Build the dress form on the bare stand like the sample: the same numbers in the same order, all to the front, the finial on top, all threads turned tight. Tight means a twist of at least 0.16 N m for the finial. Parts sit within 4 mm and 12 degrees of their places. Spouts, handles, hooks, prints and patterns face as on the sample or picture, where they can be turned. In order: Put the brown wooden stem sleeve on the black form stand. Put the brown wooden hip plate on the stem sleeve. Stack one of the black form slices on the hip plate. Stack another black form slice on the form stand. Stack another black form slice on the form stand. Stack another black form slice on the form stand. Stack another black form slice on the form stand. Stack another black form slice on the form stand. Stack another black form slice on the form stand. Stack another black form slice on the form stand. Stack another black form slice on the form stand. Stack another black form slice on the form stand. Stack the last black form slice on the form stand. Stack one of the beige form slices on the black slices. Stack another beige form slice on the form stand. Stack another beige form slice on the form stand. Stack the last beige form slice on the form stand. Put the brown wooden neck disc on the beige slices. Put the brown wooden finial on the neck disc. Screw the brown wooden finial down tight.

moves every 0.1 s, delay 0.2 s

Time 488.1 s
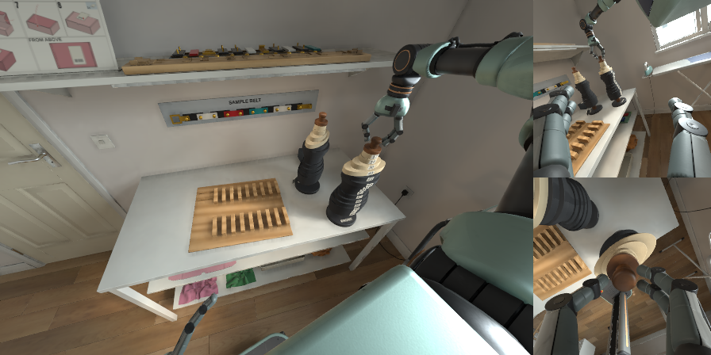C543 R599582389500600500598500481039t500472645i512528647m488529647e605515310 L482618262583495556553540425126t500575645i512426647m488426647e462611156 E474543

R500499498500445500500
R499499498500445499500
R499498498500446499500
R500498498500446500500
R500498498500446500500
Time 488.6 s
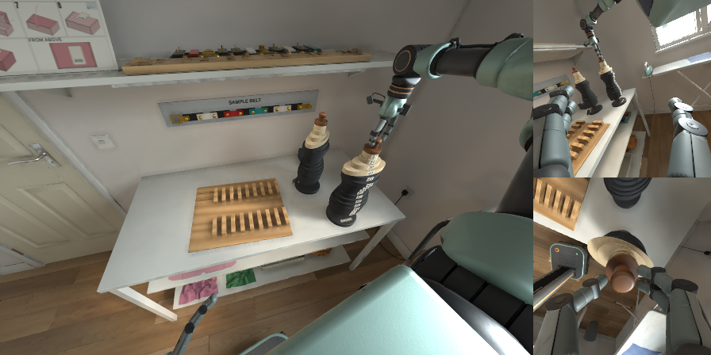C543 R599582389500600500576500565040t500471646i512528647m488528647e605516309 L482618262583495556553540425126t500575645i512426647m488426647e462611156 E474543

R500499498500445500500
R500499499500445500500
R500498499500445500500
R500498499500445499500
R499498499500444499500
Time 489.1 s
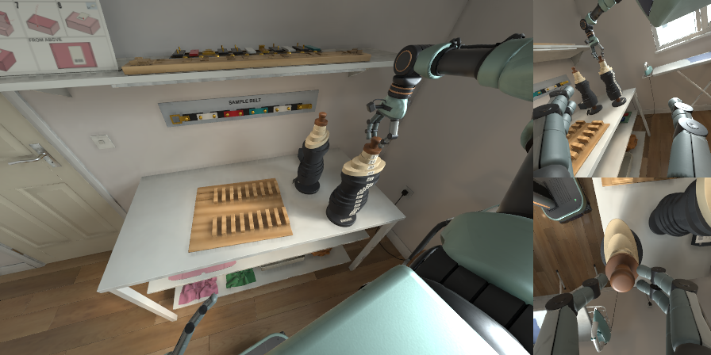C543 R599582389500600501477499597040t500471646i512528647m488528647e605516309 L482618262583495556553540425126t500575645i512426647m488426647e462611156 E474543

R499499499500444499500
R500499499500446500500
R500499499500446500500
R500499499500445500500
R499498499500445499500
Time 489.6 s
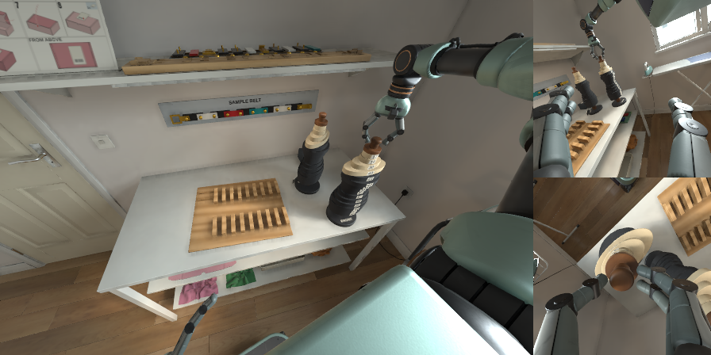C543 R599582389500600501405500533040t500471646i512528647m488528647e605516310 L482618262583495556553540425126t500575645i512426647m488426647e462611156 E474543

R498498499500446499500
R498498499500445499500
R499499499500445500500
R499499499500444500500
R499499499500448500500
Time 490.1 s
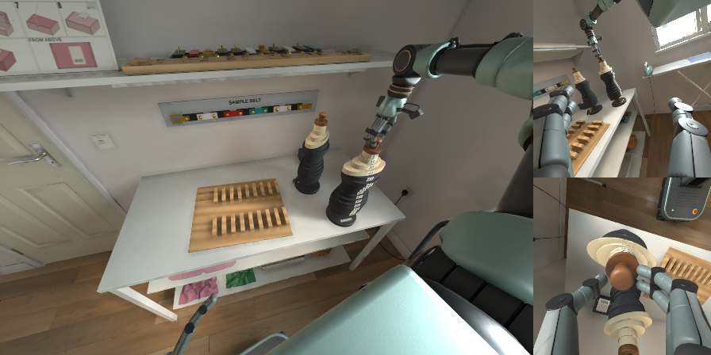C543 R599582389500600500421501439040t500471646i512528647m488528647e604516310 L482618262583495556553540425126t500575645i512426647m488426647e462611156 E474543

R499498499500468499500
hold
R499498498500498500500
hold
hold
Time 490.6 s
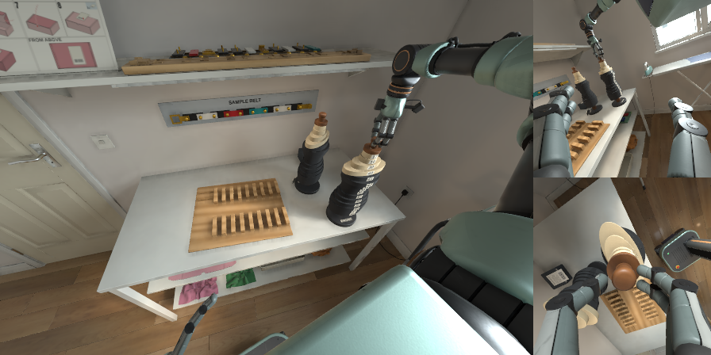C543 R599582390501600500479500402040t500471646i512528647m488528647e604515310 L482618262583495556553540425126t500575645i512426647m488426647e462611156 E474543

R500499499500501500500t500505500i500495500m500496500
R499499498500502500500t500511500i500488500m500489500
R499498498t500508498i500494499m500494499
R499498498501503500500t500503500i500499500m500498500
R499498499501506500500t500507498i500494498m500496499
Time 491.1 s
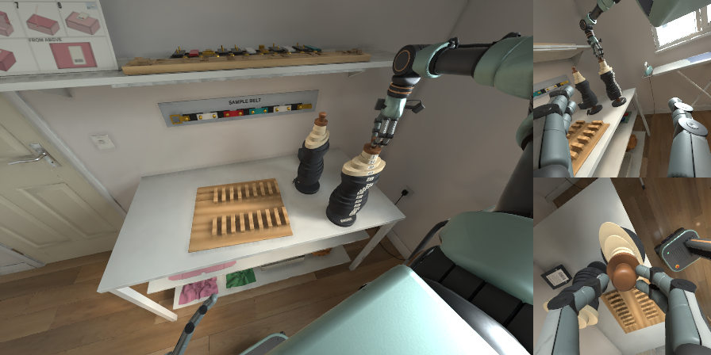C543 R599582390500600500478500402036t500473646i512526647m488526647e604516310 L482618262583495556553540425126t500575645i512426647m488426647e462611156 E474543

R500498499500511500500t500518493i500485495m500487496
R500499499500528500500t500527487i500476491m500479492
R500499498500545500500t500529485i500474490m500477491
R500498498500555500500t500528486
R499498498500557500500
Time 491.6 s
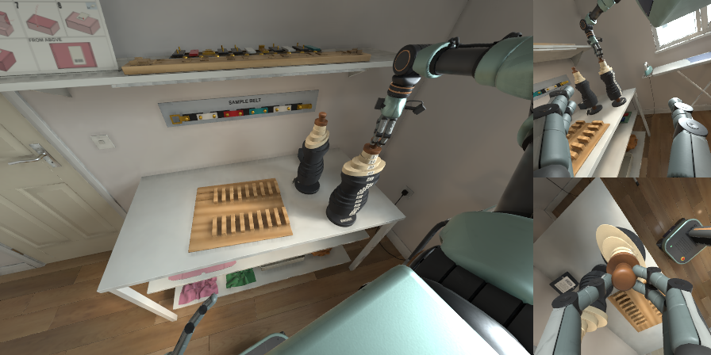C543 R599582390500600500458500409024t500480645i512522647m488520646e604516310 L482618262583495556553540425126t500575645i512426647m488426647e462611156 E474543

R499498498501557500500
R499498498501556500500m500479492
R499499498500557501500
R498499498500556501500
R498499498500557500500
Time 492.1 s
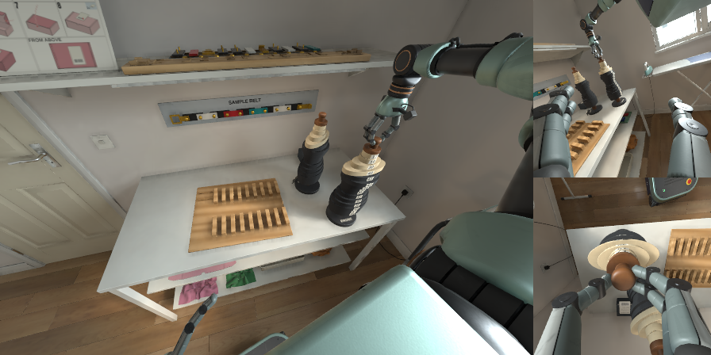C543 R599582389500600501402501479023t500480645i512521647m488519646e604516310 L482618262583495556553540425126t500575645i512426647m488426647e462611156 E474543

R498499498500556500500
R497499498500556500500
R497499498501557500500
R497499499501558500500
R497499499500557501500
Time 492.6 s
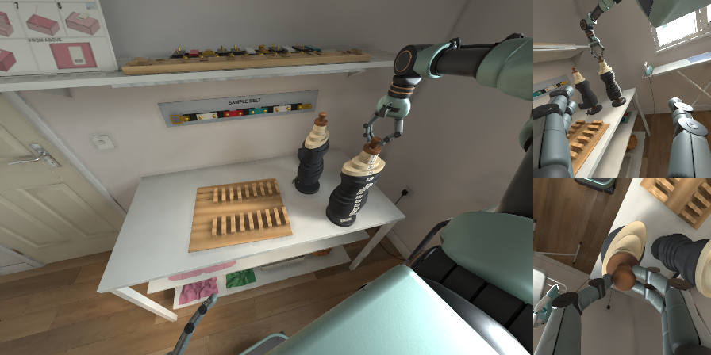C543 R600582389500600500430500572023t500480645i512521646m488519646e605516310 L482618262583495556553540425126t500575645i512426647m488426647e462611156 E474543

R497499499500556501500
R497499500500557500500
R497499500500556500500
R497499500501557500500
R497499500501556500500
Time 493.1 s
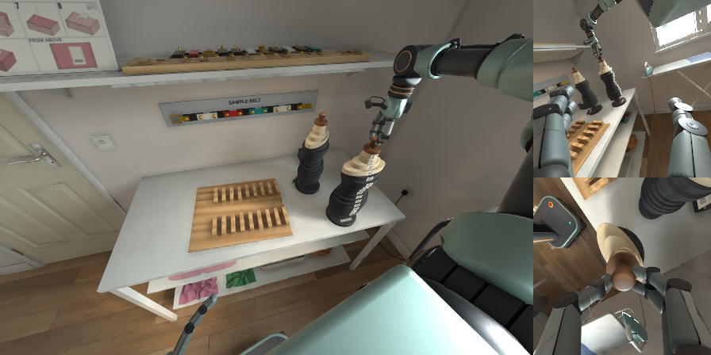C543 R599582389500600500536500593023t500480645i512521647m488519646e605516310 L482618262583495556553540425126t500575645i512426647m488426647e462611156 E474543

R498499501501557500500
R498499501500557500500
R498499501500557500500
R499499501501557500500
R499499501501553500500
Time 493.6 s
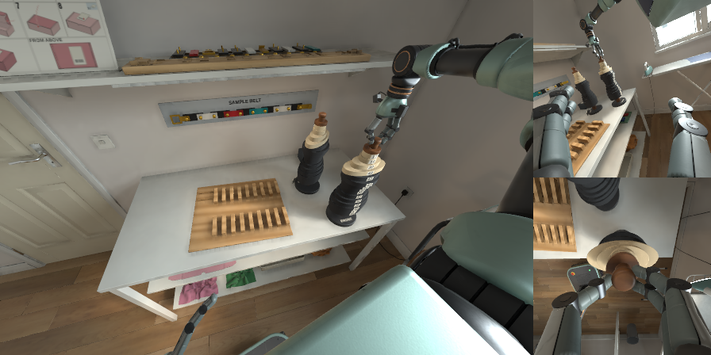C543 R599582389500600500598500517023t500480645i512521647m488520646e605516310 L482618262583495556553540425126t500575645i512426647m488426647e462611156 E474543

R499499500500534501500
R499500499500515501500t500526488i500478491m500477491
hold
hold
R498500497500512500500
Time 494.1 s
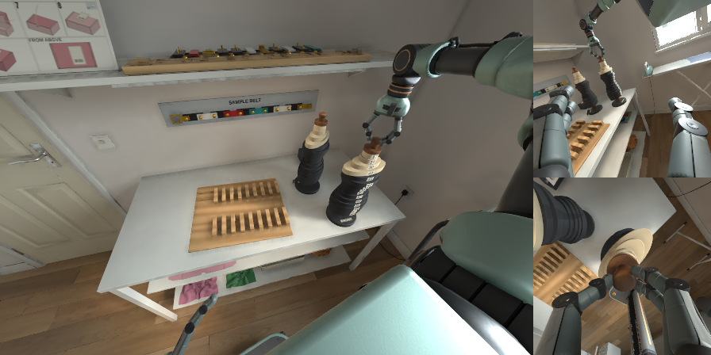C543 R599582389500600501586500449022t500481644i512519646m488522647e604515310 L482618262583495556553540425126t500575645i512426647m488426647e462611156 E474543

R498500498499521500500
R498500497499516500500i500481492m500475490
hold
R497500496500502500500t500524489i500484493
hold
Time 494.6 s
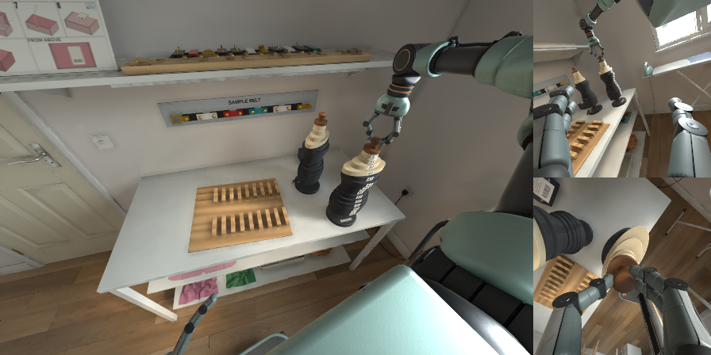C543 R599581390500600501575500434021t500481644i512517646m488523647e603515310 L482618262583495556553540425126t500575645i512426647m488426647e461611155 E474543

Rt500518493i500488495m500481493
R497500496t500506498i500496499m500493498
Rt500499500i500501500m500501500
Rt500498500i500502500m500502500
R497498496t500497500i500503500m500503500
R497492496t500496500i500504500m500503500
R498483497t500486501i500514500m500511500
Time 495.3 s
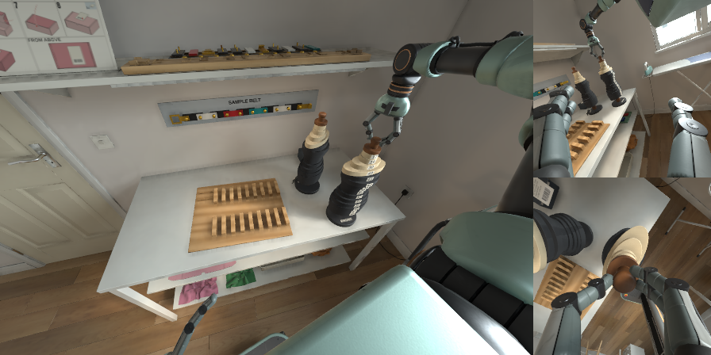C543 R599581390500600501574500432025t500479644i512519646m488525647e604515309 L482618262583495556553540425126t500575645i512426647m488426647e461611155 E474543

R499472498t500479501i500525499m500518500
R499466498t500476501i500526500m500521500
R499464499i500517500m500514500
R499466499i500507500
R499473498
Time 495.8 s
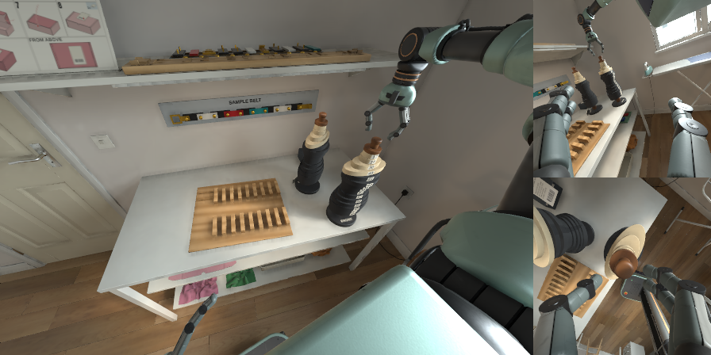C543 R599571389500600501574500432064t500460646i512541647m488541647e602511309 L482618262583495556553540425126t500575645i512426647m488426647e462611156 E474543

R499480498
R500489498
hold
hold
hold
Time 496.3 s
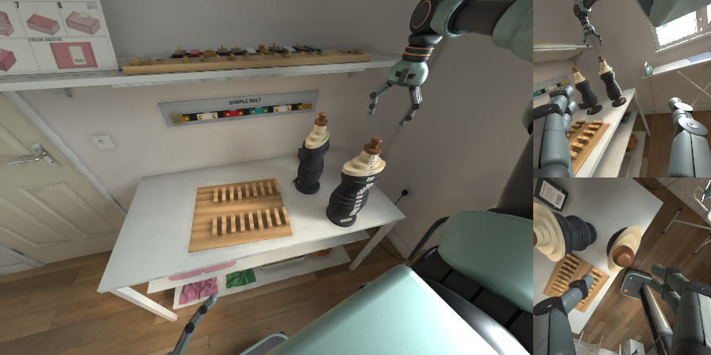C543 R599560389500600501574500432079t500451646i512548647m488547647e597507310 L482618262583495556553540425126t500575645i512426647m488426647e462611156 E474543

hold
hold
hold
hold
hold
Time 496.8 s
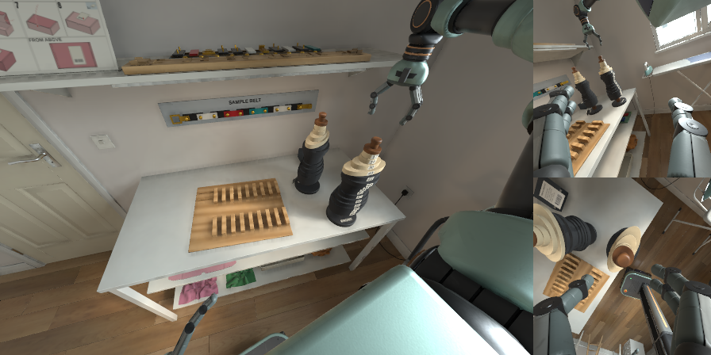C543 R599559389500600501574500432079t500451646i512548647m488547647e597507309 L482618262583495556553540425126t500575645i512426647m488426647e462611156 E474543

hold
hold
hold
hold
hold
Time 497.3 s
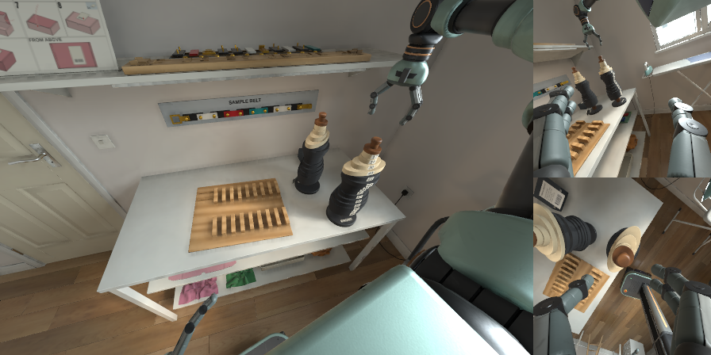C543 R599559389500600500574500432079t500451646i512548647m488547647e597507309 L482618262583495556553540425126t500575645i512426647m488426647e462611156 E474543

done
